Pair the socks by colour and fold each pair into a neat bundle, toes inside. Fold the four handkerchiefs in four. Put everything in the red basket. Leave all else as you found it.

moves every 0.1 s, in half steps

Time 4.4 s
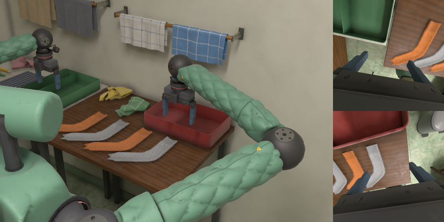C529 R510689565500600500583500445110e577649459 L365689636500600500583500445110e265656561

R500498497500500500460 L500496497500500500460
R489496505500500500460 L505496489500504500460
R474496519500500500460 L512496479500510500460
R454498536500500500462 L523498466500516500460
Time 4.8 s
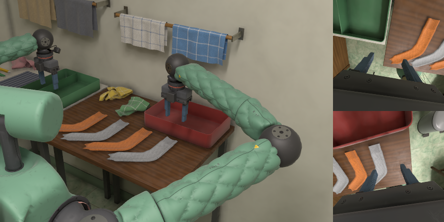C529 R507689567500600500583500445064e576649462 L366689634500600500582500442078e265656561

R438502550 L532500455500524500467
R426504561 L537502446500528500500
R426504561e440498585 L536504444500528500500
R428506557e442498577 L537506446500528500500
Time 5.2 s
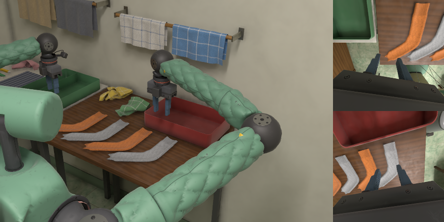C529 R492690581500600499583499445044e566648476 L374690624500600500568500427045e265656561

R431508555 L536506447500530500500
R434510552 L537508449500530500500e511488509
R435512550 L534510451500528500500e511488509
R436514548 L534512451500528500500e513492511
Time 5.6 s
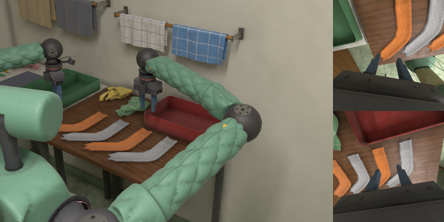C529 R478693592500600499583499445044e555648490 L381693614500600500551501414045e267655562

R440516546 L532514452499528498500e513496511
R440518546503500500500 L535516453499530498500e517492513
R441518545 L533518454500530500500
R444520543 L532520455500528500500
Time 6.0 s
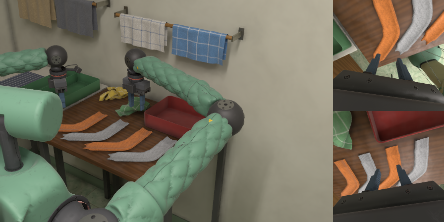C529 R465697602500600500583500445044e544650500 L387697605500600500532500405045e268654563

R446524541 L530522456500526500500
R448532537 L528532457500526500500
R450544536 L528544457500524500500
R455558533 L528558460500522500500e519500516
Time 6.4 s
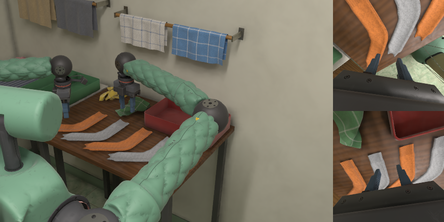C529 R454705610500600500583500445044e533654509 L393705596500600500515500401045e271654566

R456568532 L528568460500522500500e520502518
R462564525 L524562468499520498500e519502516
R472550520 L517550473499516498500
R483528510 L510530483500510500500
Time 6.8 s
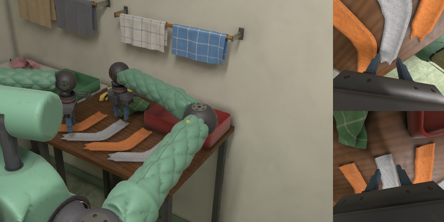C529 R447718616500600500583500445044e526661515 L397718591500600500502500400045e274654568

R494510502
L502498496
hold
hold
hold
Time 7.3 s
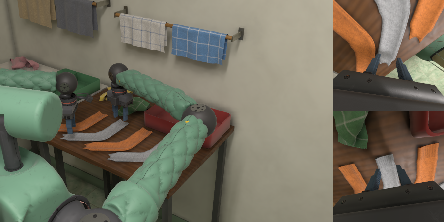C529 R447719616500600500583500445044e525662516 L398719590500600500501500400045e274654569

L500496497
R501494494 L500494497
hold
L500494497
hold
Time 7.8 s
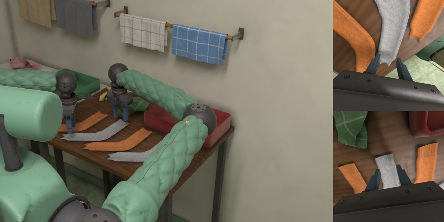C529 R447718616500600500583500445044e525662515 L398718590500600500501500400045e274654568

hold
R499506498 L500506497
R497514500 L500516500
R497520502 L498520501
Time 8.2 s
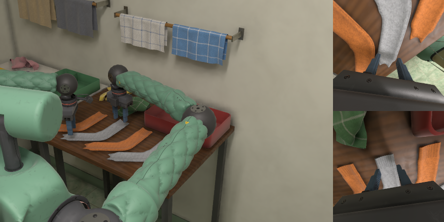C529 R447721616500600500583500445044e525663516 L398721591500600500501500400045e274655569

R497518502 L498518504
R497518502 L500518503
R498516501 L498518501
R499510498 L500510500
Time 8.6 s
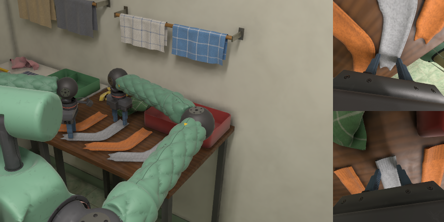C529 R446725617500600500583500445044e524665516 L397725592500600500501500400045e274656569

hold
R500498497
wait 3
L500498497
R500498497 L500500497
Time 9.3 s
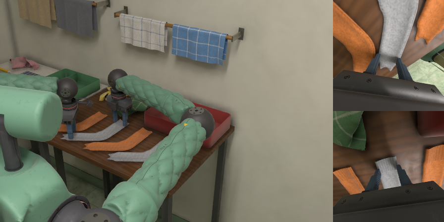C529 R446726617500600500583500445044e524666517 L397726592500600500501500400045e274657569

R500502497 L500502497
L500502497
R500502497 L500502497
R500502497
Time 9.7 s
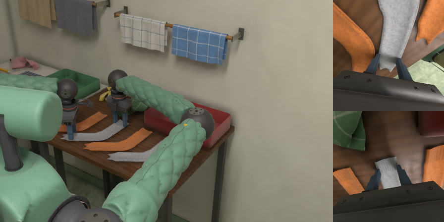C529 R446727617500600500583500445044e524666517 L397727592500600500501500400045e274657569

R500504497 L500500497
R500502497 L500502497
R500502497 L500502497
R500502497 L500502497
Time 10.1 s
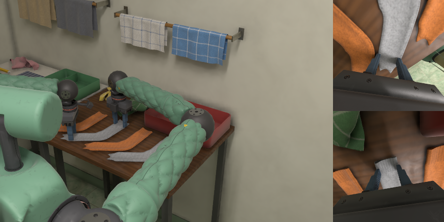C529 R446728617500600500583500445044e524667517 L397728592500600500501500400045e274657569

hold
hold
hold
R500498497 L500498497
R500500497 L500500497
